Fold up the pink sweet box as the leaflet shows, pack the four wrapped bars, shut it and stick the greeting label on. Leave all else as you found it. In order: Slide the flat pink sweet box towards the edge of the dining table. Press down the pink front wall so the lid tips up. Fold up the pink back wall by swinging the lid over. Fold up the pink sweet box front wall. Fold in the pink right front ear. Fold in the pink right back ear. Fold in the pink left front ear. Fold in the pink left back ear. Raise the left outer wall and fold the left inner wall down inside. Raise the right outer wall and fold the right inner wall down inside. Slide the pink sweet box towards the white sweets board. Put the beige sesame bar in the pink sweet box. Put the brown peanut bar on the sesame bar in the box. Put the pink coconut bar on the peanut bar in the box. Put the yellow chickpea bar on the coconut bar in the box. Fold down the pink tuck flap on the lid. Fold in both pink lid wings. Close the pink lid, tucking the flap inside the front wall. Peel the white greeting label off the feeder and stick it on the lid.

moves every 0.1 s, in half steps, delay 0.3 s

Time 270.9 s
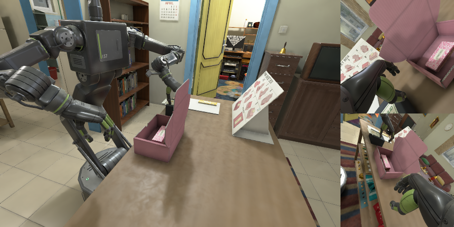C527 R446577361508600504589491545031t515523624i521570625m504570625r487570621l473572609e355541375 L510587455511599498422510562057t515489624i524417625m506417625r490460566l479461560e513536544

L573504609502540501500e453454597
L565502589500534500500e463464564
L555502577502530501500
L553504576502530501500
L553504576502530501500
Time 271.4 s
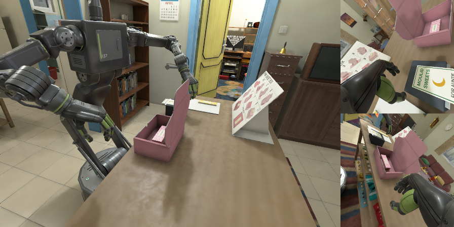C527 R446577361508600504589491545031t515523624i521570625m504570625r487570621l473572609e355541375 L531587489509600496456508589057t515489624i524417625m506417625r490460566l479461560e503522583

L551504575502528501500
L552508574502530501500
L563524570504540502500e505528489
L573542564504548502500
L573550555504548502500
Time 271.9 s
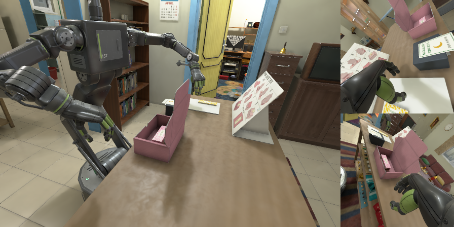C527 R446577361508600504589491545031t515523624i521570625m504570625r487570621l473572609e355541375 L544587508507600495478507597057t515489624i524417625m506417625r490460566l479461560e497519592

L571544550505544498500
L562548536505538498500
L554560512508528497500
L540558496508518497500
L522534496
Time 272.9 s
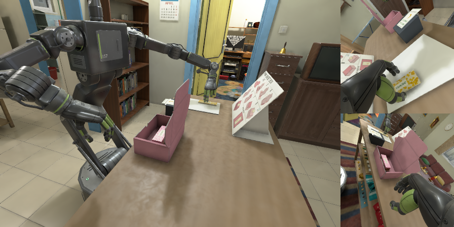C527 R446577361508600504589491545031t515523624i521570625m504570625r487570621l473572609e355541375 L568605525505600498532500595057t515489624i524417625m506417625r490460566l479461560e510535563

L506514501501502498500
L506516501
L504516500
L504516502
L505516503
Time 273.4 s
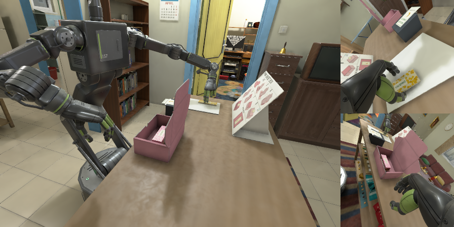C527 R446577361508600504589491545031t515523624i521570625m504570625r487570621l473572609e355541375 L569606525506600499533499595057t515489624i524417625m506417625r490460566l479461560e510535562

L504518500
L504518500
L504516502
L504516502
L504516500
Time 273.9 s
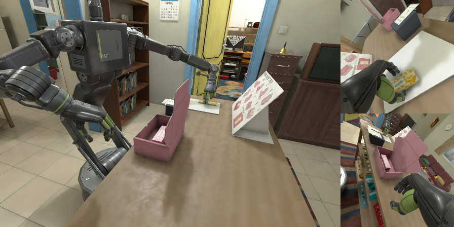C527 R446577361508600504589491545031t515523624i521570625m504570625r487570621l473572609e355541375 L569609525506600499533499595057t515489624i524417625m506417625r490460566l479461560e510537559

L504504500
hold
hold
hold
hold
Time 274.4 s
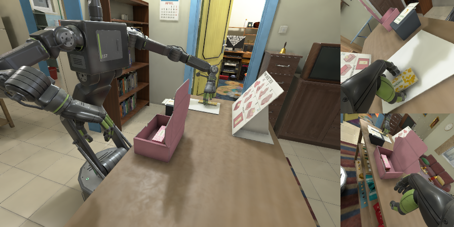C527 R446577361508600504589491545031t515523624i521570625m504570625r487570621l473572609e355541375 L569610525506600499533500595057t515489624i524417625m506417625r490460566l479461560e510538558

hold
Lt500493500i500507500m500507500
Lt500488500i500512500m500512500
Lt500488500i500512500m500512500
L505506503t500493500i500507500m500503500
Lt500497499i500500499m500500499r500500499l500500499
Lt501491498i499501499m500502498r500500497l500500498
Lt501488498i499504499m500505498l501500497
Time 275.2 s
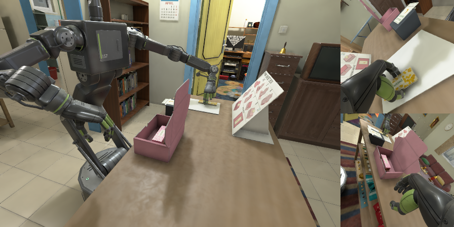C527 R446577361508600504589491545031t515523624i521570625m504570625r487570621l473572609e355541375 L569610525506600499533499595041t515482625i524426626m506426626r490460566l479461560e510538559

Lt501489498r500500497
Lt501488498i500507499m500507499r500500497l501499497
Lm500508499r500500497
Lr500500497l500500498
Lm500507498r500500497l500500498
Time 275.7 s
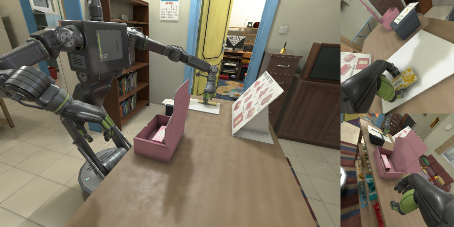C527 R446577361508600504589491545031t515523624i521570625m504570625r487570621l473572609e355541375 L569610525506600499533499595041t515481624i523425625m506425625r490460563l479461557e510538558

hold
Lr500499498l500499498
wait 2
Lt500487498r500499499l500499499
hold
L506506501
Lr499499499l500499499
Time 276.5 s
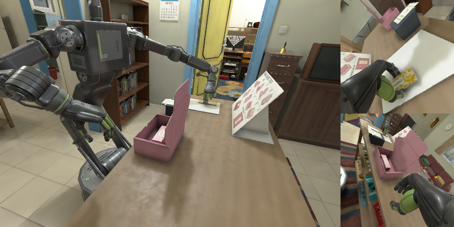C527 R446577361508600504589491545031t515523624i521570625m504570625r487570621l473572609e355541375 L569610525506600499532499595040t516481624i524426625m507426625r490459557l479459552e510538558

hold
hold
L505488498499500502500
L503468499
L491450504496494503500
L476444512494486504500
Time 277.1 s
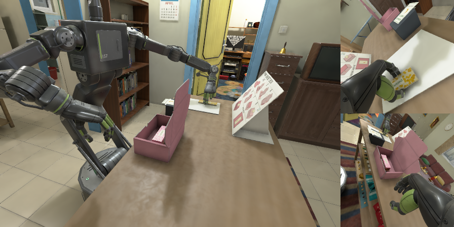C527 R446577361508600504589491545031t515523624i521570625m504570625r487570621l473572609e355541375 L569610525506600499532499595040t515481624i524426625m507426625r490458556l478458551e511538558

L462448501495476502500
L452460476495468502500
L445466459495464502500
L437462448496458500500e459458571
L427460441496452500500
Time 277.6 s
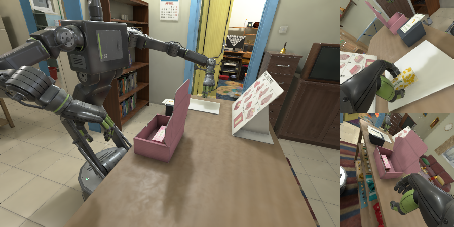C527 R446577361508600504589491545031t515523624i521570625m504570625r487570621l473572609e355541375 L565599526504600497525502597040t515481624i524426625m507426625r490458556l478458551e506531576

L430472431495456502500
L440490420495464502500
L447502415495470502500
L448502417497472501500
L449502420497470501500
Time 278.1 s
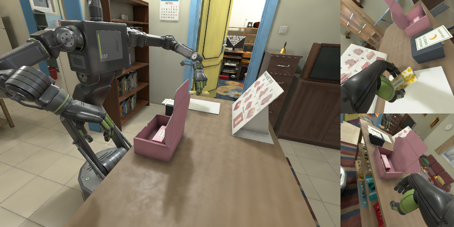C527 R446577361508600504589491545031t515523624i521570625m504570625r487570621l473572609e355541375 L547588512507600496484505599040t515481624i524426625m507426625r490458556l478458551e496522592

L451502419498468499500
L443502408498464499500t502487498r500499499
L435502393498458499500
L428500381496454500500
L426500377496452500500
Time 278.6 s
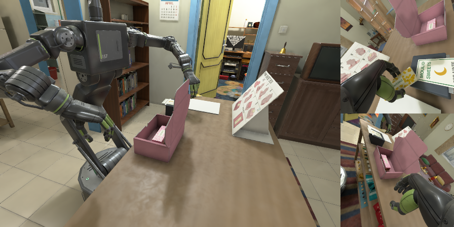C527 R446577361508600504589491545031t515523624i521570625m504570625r487570621l473572609e355541375 L532588489508600496458507590040t515481624i524426625m507426625r490458556l478458551e501524585

L424502376498452499500
L423502378498452499500e501550303
L431502375500456500500e480532304
L450504374503464504500e460520318
L460506372504470506500e444510332
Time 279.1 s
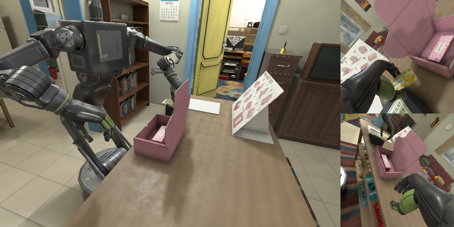C527 R446577361508600504589491545031t515523624i521570625m504570625r487570621l473572609e355541375 L512587458510599498426509566040t516481624i524426625m507426625r490457556l478458551e511540550

L461508373503470508500e432494342
L466524391503478508500e437478372
L476546418504490511500e446486412
L488560453502500510500
L497562483502502505500
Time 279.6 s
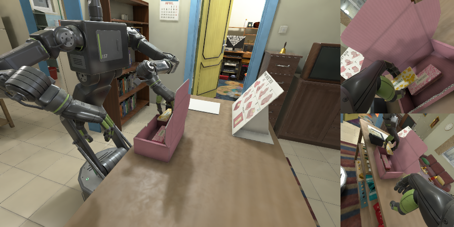C527 R446577361508600504589491545031t515523624i521570625m504570625r487570621l473572609e355541375 L498588424507600503407505537040t516481624i524426625m507426625r490457556l478458551e501545504

L504554497t500487498
L504538500
L504522502
hold
hold
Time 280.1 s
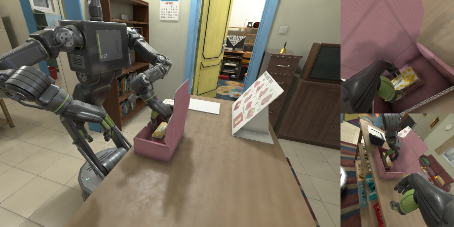C527 R446577361508600504589491545031t515523624i521570625m504570625r487570621l473572609e355541375 L494601412501600506406499533040t516481624i524426625m507426625r490457556l478458551e491547492

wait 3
L502500501
hold
hold
L502502501t500488498
Lt500494499i500503500m500503499
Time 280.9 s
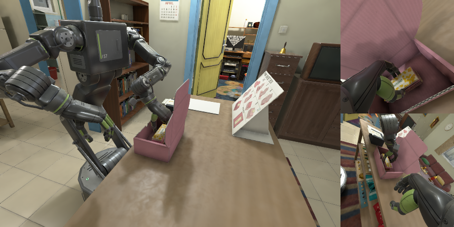C527 R446577361508600504589491545031t515523624i521570625m504570625r487570621l473572609e355541375 L494603412501600505406499534040t516481624i524426625m507426625r490457556l478458551e491548492

Lt500501500i500499500m500499500
Lt500502500i500498500m500498500
Lt500504500i500496500m500496500
Lt500506500i500494500m500494500r500502502l500501502
Lt500504500r500501503l500501503
Lt499502500r500502507l501502506
Ll501501503
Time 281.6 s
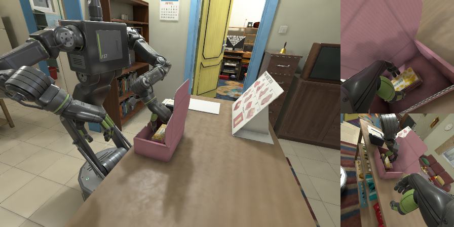C527 R446577361508600504589491545031t515523624i521570625m504570625r487570621l473572609e355541375 L494603412501600505406499534047t516485624i524422625m507423625r490457556l478458551e491548492

L502484501
L502452501r500500502l500500502
L497426514491500495500r500500502e526470511
L493418537478500491500r500500502e542476537
L489416553471502487500r500500502l500500502
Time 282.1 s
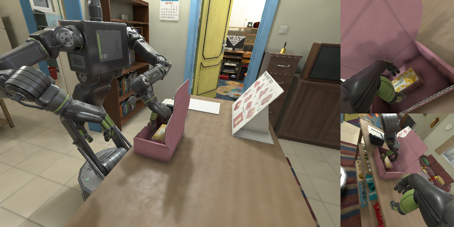C527 R446577361508600504589491545031t515523624i521570625m504570625r487570621l473572609e355541375 L494600412501600505406499534054t515488624i524419625m507419625r490460563l478460556e491547492

L487414556468502488500
L512422560471506490500r500500501
L552430569474512494500l501501501e555476600
L582436577478516495500e557470627
L587436580479518496500e546466640
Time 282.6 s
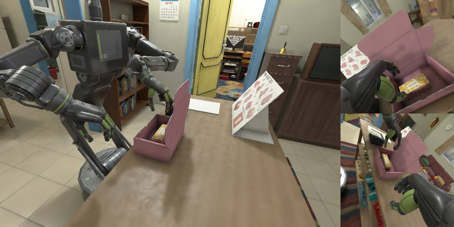C527 R446577361508600504589491545031t515523624i521570625m504570625r487570621l473572609e355541375 L491577422510598483407516534054t515488624i524419625m507419625r490460566l478460559e502542503

L585436579479518496500e529468642
L586436577479518496500e513468648
L565454558483514498500
L531480527
hold
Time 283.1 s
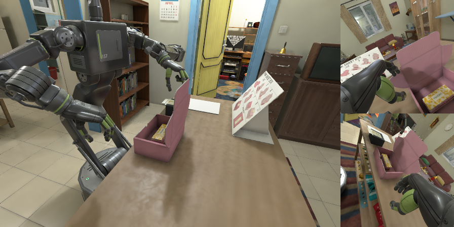C527 R446577361508600504589491545031t515523624i521570625m504570625r487570621l473572609e355541375 L509560439511592464413527542054t515488624i524419625m507419625r490460566l479461560e514535538

hold
hold
hold
hold
L504506502
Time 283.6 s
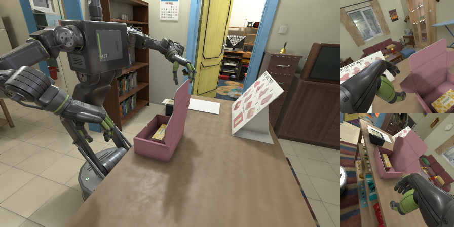C527 R446577361508600504589491545031t515523624i521570625m504570625r487570621l473572609e355541375 L517554446509589456416531545054t515488624i524419625m507419625r490460566l479461560e513532553

hold
hold
hold
B499497501
B497489505
B494477510
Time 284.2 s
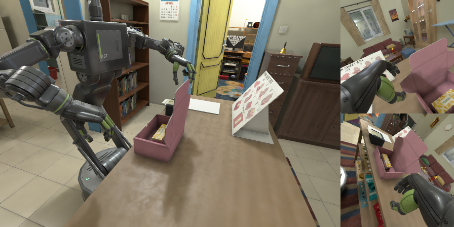C527 R446577361508600504589491545031t515523624i521570625m504570625r487570621l473572609e355541375 L517554447509589456416531545054t515488624i524419625m507419625r490460566l479461560e513532553

B490466515
B487457518
B486450521
B485446523
L508506502500500500500 B485444524
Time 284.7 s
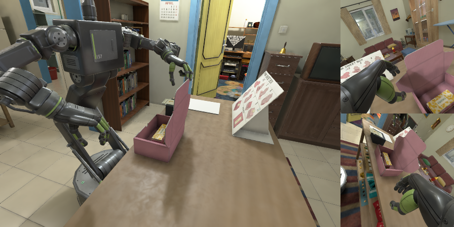C527 R443577354508600504587491548031t515523624i521570625m504570625r487570621l473572609e353541367 L511554442511589457414531542054t515488624i524419625m507419625r490460566l479461560e506532549

B485445524
B487448523
B488454521
B490462517
L505502507 B492471513
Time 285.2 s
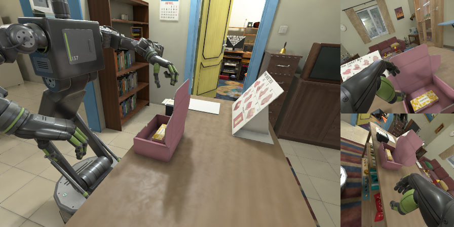C527 R434577336508600505583491555031t515523624i521570625m504570625r487570621l473572609e345541341 L495554430515589458411531534054t515488624i524419625m507419625r490460566l479461560e481532535

B495482508
hold
R511502501
hold
hold
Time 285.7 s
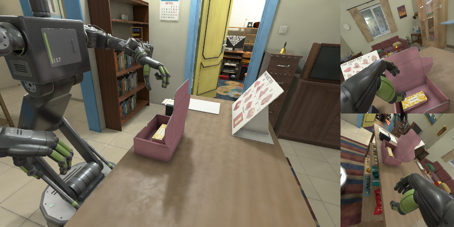C527 R431577325507600506580491559031t515523624i521570625m504570625r487570621l473572609e342541324 L487554422517589459410531530054t515488624i524419625m507419625r490460566l479461560e465532526

hold
hold
hold
hold
hold
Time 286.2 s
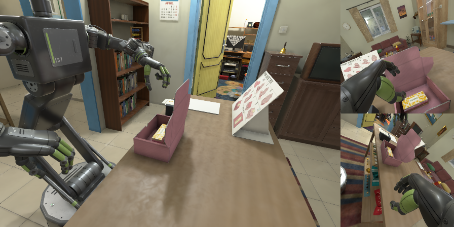C527 R431577326507600505580491559031t515523624i521570625m504570625r487570621l473572609e342541324 L487554423517589458410531530054t515488624i524419625m507419625r490460566l479461560e466532525

Rt500499501i500503501
Rt499491502i500512502m500507501r501494497l500498500
Rt499478502i501521502m501519502r502478484l503484495
Rt500472499i502529499m502528501r502470463l506469477
Rt501474497m502528499r502479455l506470459
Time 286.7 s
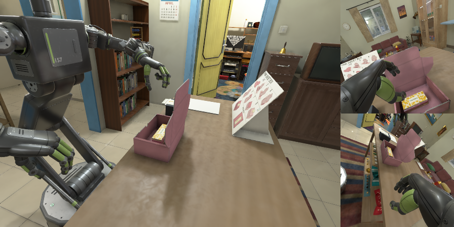C527 R431577326507600505580491559033t515522625i522572626m504570625r487570621l473572609e342541324 L487554423517589458410531530054t515488624i524419625m507419625r490460566l479461560e466532525

Ri501514497r501493465l502485461
Rt500493498r500500485
Rr500500497l500501490
Rr500500498l500501497
Rr500501497l501500498 Le496518500
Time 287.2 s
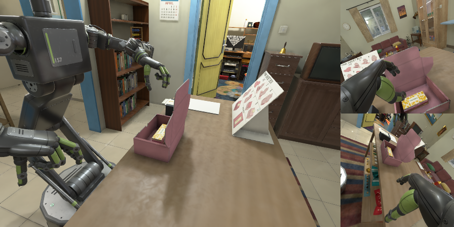C527 R431577326507600505580491559096t515489623i523604625m506605626r490540570l479538566e342541324 L487554423517589458410531530054t515488624i524419625m507419625r490460566l479461560e466532525

Le488548494
Rl500500499 Le480570486
Le476576481
Le472576475
Le470574471
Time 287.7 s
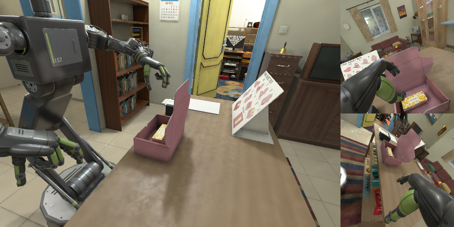C527 R431577326507600505580491559096t515488623i523605625m506606626r490540567l479539560e342541324 L487554423517589458410531530054t515488624i524419625m507419625r490460566l479461560e464537524

L504504502e465572467
Le460572460
Le456570453
Le453566447
L502504501e448560442
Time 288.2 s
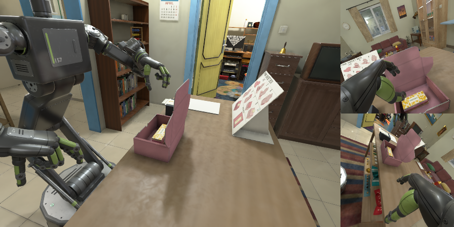C527 R431577326507600505580491559096t515488623i523605625m506606626r490540566l478539560e342541324 L487554423517589458410531530054t515488624i524419625m507419625r490460566l479461560e457557517

L504506502e458544454
Le480520478
hold
hold
hold
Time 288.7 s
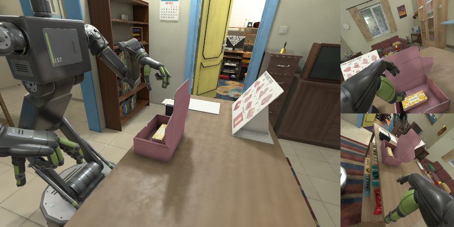C527 R431577326507600505580491559096t515488623i523605625m506606626r490540566l478539560e342541324 L487554423517589458410531530054t515488624i524419625m507419625r490460566l479461560e445573503

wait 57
R536506534499490502500t500514502i500490501m500491500 L509488496t500490500i499510500m500509500
R569508568497482501500t500517502i500488501m500489500 L516472490t500497500i499502500m500501500
R585508584496478500500t500514501i500489500m500489500 L521468486t501492499i499503500m500503499r500500498l500500498
R585508585497478501500t500509500i500491500m500488500 L521468486501502503500t500496500i500505500m500505500r500500501l501500500
R581508584497478501500t500509500i500490500m500488500 L518466487i500505500m500505500r500500501l500500501
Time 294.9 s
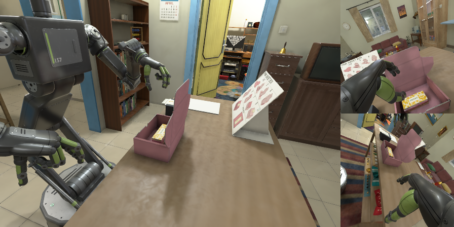C527 R433578328506600505578492561096t515491624i523602625m506604626r490540566l478539560e344542324 L487553422517589458410531530050t515486625i524421625m507421625r490460566l479461560e446573502

R579508583496478500500t500511500i500489500m500488500 L518466487t500497500i500505500m500504500r500500501l500500501e530466490
R579508583496478500500t500510500i500490500m500488500 L518466487t500499500i500501500m500501500e533460501
R581508584498478499500t500509500i500489500m500488500 L520468488t500494499i500503500m500503500r500500498l500500498e529462497
R583508585498478499500t500509500i500495500m500493500 L520468488498502499500t500499500i500501500m500501500r500500499l500500499
R579512583496478500500t500503500i500494500m500494500 L523470485t500494499i500504499m500503499r500500499
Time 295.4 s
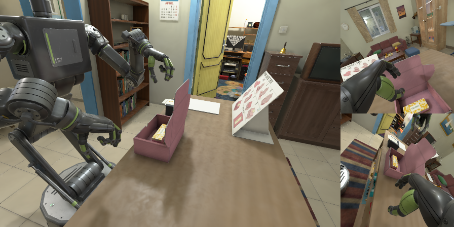C527 R455579351505600503564495577057t515512625i523583626m506584626r490540566l478539560e370553329 L492543418516590458410530531036t515479624i523428625m507427625r490460566l479461560e453565496

R568520570496478500500t500500499i500498499m500499499 L546480476500502500500t500499500i500501500m500501500r500500501e526460497
R557530560496478500500t500504499i500494499m500496499r500500499 L571494466t500495499i500503500m500503500r500500499l501500499e528456498
R552536553496478498500t500501500i500499500m500499500 L585502465t500503501i500498501m500500501r500500501l501500501e522460488
R547536549496478498500t500507499i500497500m500497500l501500499 L581502465e522458493
R529522531496486498500t501512498i500494499m500494499r500500497l501500497 L552500477l500500501e516468504
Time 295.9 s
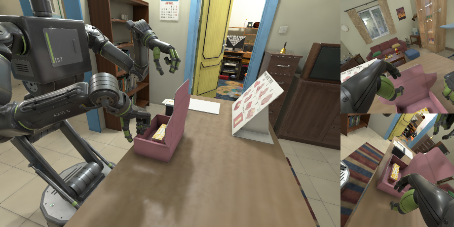C527 R474582373504600501547498588035t515521625i523572626m506571625r490540566l478539560e396555341 L499535414516589458410531532027t515473624i523432625m507430624r490460565l478461559e460555493

R512508511t500499500i501500500m500501500r500500501l501500500 L522502493
Rt500495501m500502501r500500501l500500501
Ri500504501
R503504499m500501500 L504504500
hold
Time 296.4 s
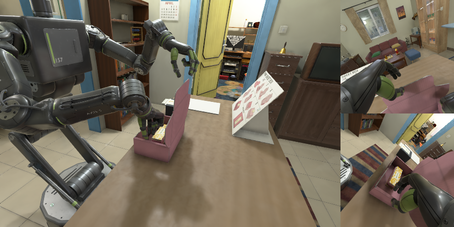C527 R483589383505600498533500594021t516531623i523566625m506566624r490540564l479539558e406555349 L514535407515590458410530532030t515476625i523430626m507431625r490460566l479461560e464546492

L505504498
R505504498
L504502497
hold
hold
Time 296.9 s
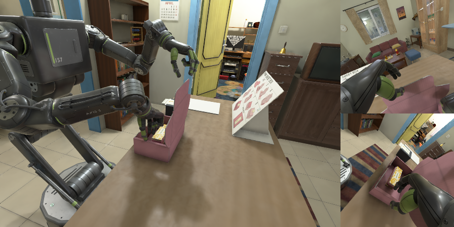C527 R483588383505600498533500594031t515524625i524570626m506570625r490540566l478539559e406555349 L514535407516589458410531532031t515476625i523430626m507431625r490460566l479461560e464546492

hold
Le504492513
Le512478529
Le519462539
L504502500e519456541
Le518452540
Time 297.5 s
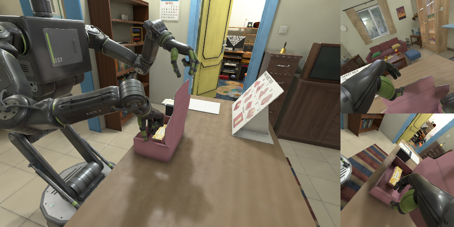C527 R483588383505600498533500594032t515524625i524570626m506570625r490540566l478539559e406555349 L514535407516589458410531532031t515476625i523430626m507431625r490460566l479461560e465545492

Rt500502500i500498500m500499500 L503504499t500498500i500502500m500501500e515452537
R503516499t500506500i500494500m500495500 L503518499t500494500i500506500m500505500e507474530
R501538498i500494500 L500542500i500506500e497508523
R501552498t500505500i500494500m500495500 L500560500t500495500i500507500m500505500e492528521
R503554499t500505500i500494500m500495500 L500564500t500495500i500507500m500505500e490532520
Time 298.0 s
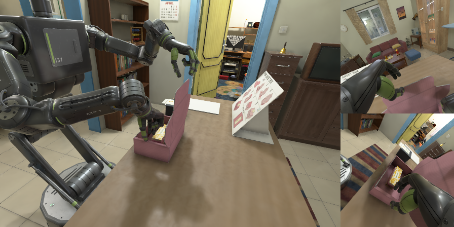C527 R483589383505600498533500594031t515524625i524570626m506570625r490540566l478539559e406555349 L515535407516590458410531532031t515476625i523430626m507431625r490460566l479461560e469534501

R504544500t500504500i500494500m500495500 L500548500t500495500i500507500m500505500
R503530499t500505500i500493500m500495500 L501522498t500495500i500507500m500505500
R503516499t500505500m500495500 L503506499t500495500i500507500m500506500
Rt500505500i500499499m500495500 Lt499495500i500507499m500506500
Rt500505500m501500500 Lt499495500m500506500
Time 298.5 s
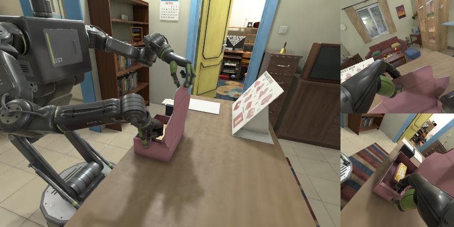C527 R483599383505600498533500594014t515532625i524560626m506562625r490540566l478539559e405559351 L514547407516589458410530532012t515467625i523441626m507439625r490460566l479461560e468539505

Rt500505498i499494498m500498499 Lt500499500
Rt501510496i498490498m500495497r500500498l500501498 Lt501492497i499506498m499502498r500500499l500500499
Rt501515493i498487496m499491495r500500497l501500497 Lt501486495i498509497m499504497r500500497l500500497
Rt502516494l501501497 Lt501482493i497511496m499506496l501500497
Rm499493497r500500497l501501498 Lm500505497r500500497
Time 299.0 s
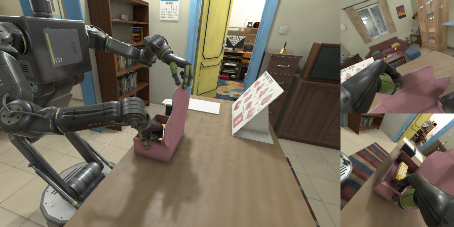C527 R483601383505600498533500594007t515537625i524559626m507559626r490540566l478539559e405559351 L514548408516589458410531532001t515463625i524447626m507447626r490460566l479461560e468539505

Rr500500497l501501498 L496506503496500489500t501482493i497512495m500505497r500500497l501499497
Rl500500498 L482512509492500476500
Rr500500497l500500498 L469518513488500462500r500500497
L466526514483498453500m499505498r500500497l500500498
Rr500501497l500501498 L466536514481500448500
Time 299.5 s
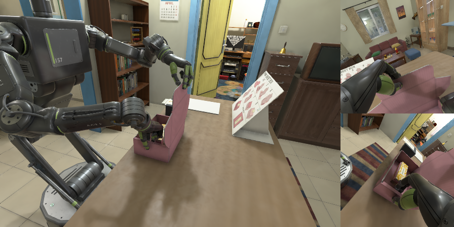C527 R483601383505600498533500594005t515537624i525556626m506557625r490540562l479540555e404560351 L513548408518589457411533531000t516461624i525448626m506448624r490460562l479461556e467540506

L469546513481500445500e438586543
L475554510482500446500t499485494r500499498l500499498e430588532
Rr500501498l500501498 L486558506484500452500t500485494i495513495m500507496e427584521
L493560505484500456500e427574510
L498558504486498457500r499498499l500499499e445552506
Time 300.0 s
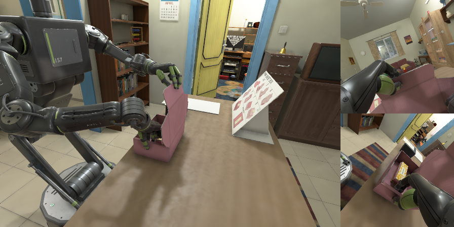C527 R483601383505600498533500594005t515537624i525556626m506557625r490541558l478541553e405559352 L506550410548569446430568524000t517460624i527446626m506447625r490460559l479460553e457557516

Rr500502499 L502558501486498457500e475522501
L504554500486500457500e501502494
L510554498486500457500i495511496r500499500e505500480
L511550496488502462500
L508536497493502478500
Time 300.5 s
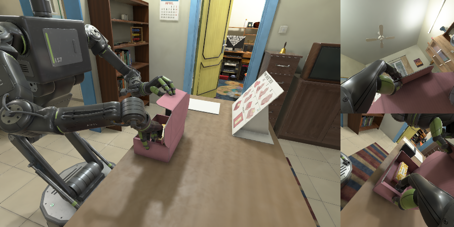C527 R483601383505600498533500594005t515537624i525556626m506557625r490542556l478542551e405559352 L502558412572533439467594511000t517459624i527446626m507445625r490458556l478459551e444572517

hold
L505516498
hold
hold
Rt501511496i498493497m500496498 L502504501508500515500t501489496i498507498m499508497
